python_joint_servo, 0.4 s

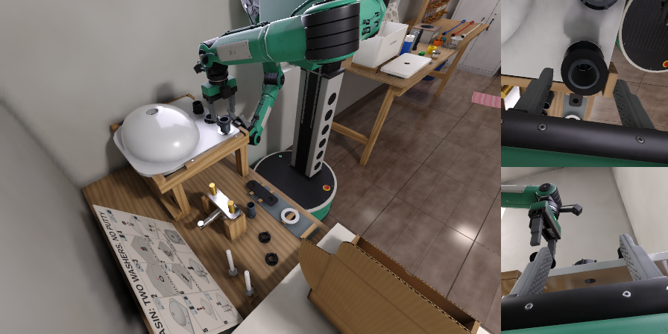R joints -17 -1 -22 79 1 92 -20, 358 -91 183, 43 2 90, 4 -100 1, 80. L joints 99 22 -108 109 93 -73 -5, 496 31 302, -1 0 -100, -100 0 1, 71. Torso joints 704. Base. Camera 879 667 751, -43 -56 -70, -76 65 -5
right.servo_j([-0.292, -0.021, -0.389, 1.380, 0.019, 1.602, -0.351])
right.gripper.move(0.080)
left.servo_j([1.724, 0.387, -1.886, 1.903, 1.630, -1.282, -0.090])
left.gripper.move(0.071)
torso.move(0.704)
base.move(0.000, 0.000, 0.000)

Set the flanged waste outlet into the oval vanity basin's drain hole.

right.servo_j([-0.290, -0.021, -0.388, 1.374, 0.019, 1.606, -0.351])
left.servo_j([1.734, 0.385, -1.895, 1.904, 1.638, -1.274, -0.091])
torso.move(0.706)
